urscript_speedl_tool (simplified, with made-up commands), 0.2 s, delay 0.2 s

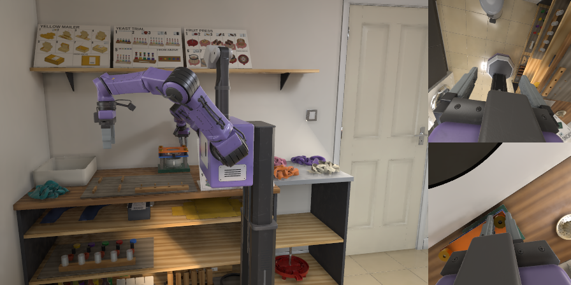R -210 405 2208, 8 94 33, 98 -1 -21, 26. L -389 209 1175, 0 100 0, -18 0 98, 94. Base. Camera 1417, 0 17 98, 100 0 0

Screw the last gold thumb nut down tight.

right: speedl(in_tool([0.000, 0.001, 0.000, -0.21, 0.02, 0.67]), a=5)
right: rq_move(200)
left: speedl(in_tool([0.000, 0.000, 0.000, 0.00, 0.00, 0.00]), a=5)
left: rq_move(0)
set_base([0.000, 0.000, 0.00])
